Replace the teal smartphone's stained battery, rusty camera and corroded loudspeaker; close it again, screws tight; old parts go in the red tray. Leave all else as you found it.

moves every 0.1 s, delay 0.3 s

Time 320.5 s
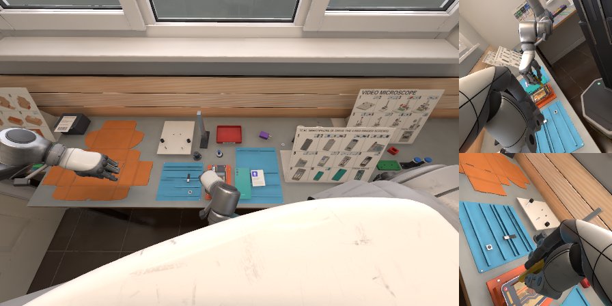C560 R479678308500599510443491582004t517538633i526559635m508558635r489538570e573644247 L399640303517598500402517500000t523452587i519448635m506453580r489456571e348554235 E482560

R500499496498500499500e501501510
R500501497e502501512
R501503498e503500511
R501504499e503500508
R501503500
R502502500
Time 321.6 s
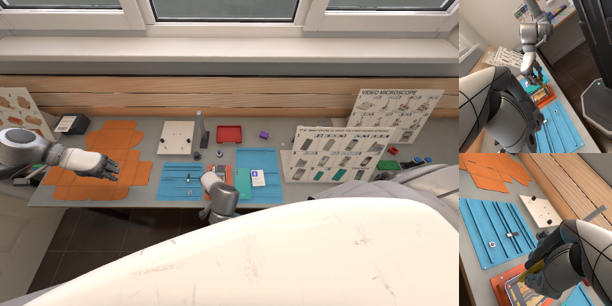C560 R479679307501600509443493582004t517538633i526559635m508558635r489538570e575644252 L399640303517598500402517500000t523452587i519448635m506453580r489456571e348554235 E482560

R501502499
hold
hold
R501500500
R501501500
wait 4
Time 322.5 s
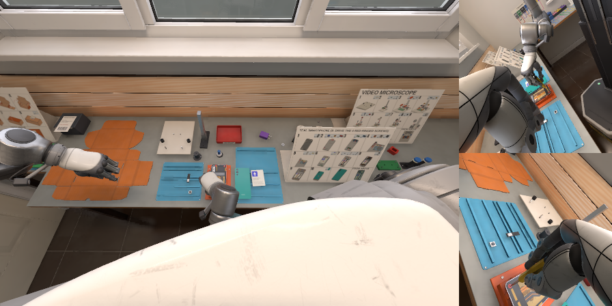C560 R479680307501600509443493582004t517538633i526559635m508558635r489538570e575644252 L399640303517598500402517500000t523452587i519448635m506453580r489456571e348554235 E482560

R502501499500494500500
R502501499500483500500
R502501500500469500500
R502501500499455501500
R502501500499446501500
R502501500499443500500
R503501501498443500500
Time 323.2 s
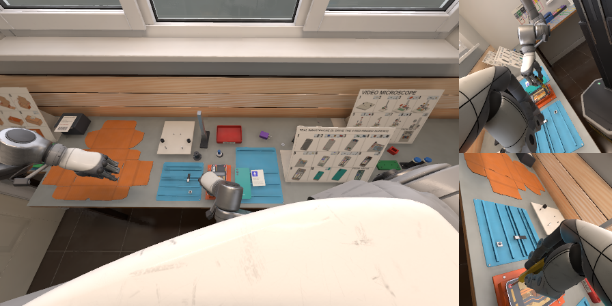C560 R479680308498600509421493560004t517538633i526559635m508558635r489538570e587640270 L399640303517598500402517500000t523452587i519448635m506453580r489456571e348554236 E482560

R503501500498443500500
R503501501498446500500
R503501502497451499500
R503500503497456499500
R503500502498461499500
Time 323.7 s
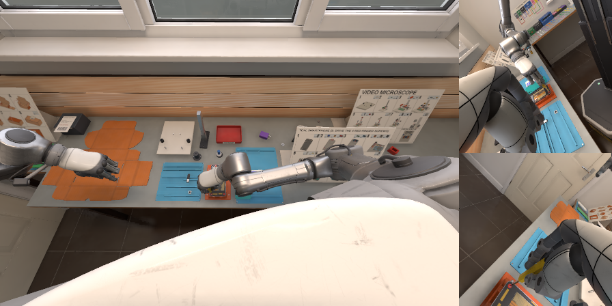C560 R478681306492600505407494464004t517538633i526559635m508558635r489538570e588609325 L399640303517598500402517500000t523452587i519448635m506453580r489456571e347554235 E482560

R502501501499461498500
R502500499500457498500
R501500498500452498500
R501500499499447498500
R500500499500444498500
